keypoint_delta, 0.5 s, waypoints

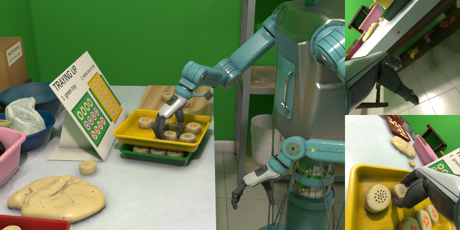R -15 603 1250, 0 100 0, -88 0 -48, 40, tips 15 19 125, 21 74 125, 4 74 126. L 243 753 1079, 0 100 0, 100 0 4, 96, tips 15 12 123, 21 -106 124, 4 -106 125. Base. Camera 1449, 0 39 92, 100 1 0

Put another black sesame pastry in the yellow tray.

R501503500486500493512500507t500502500i500498499m500498499 B500500500
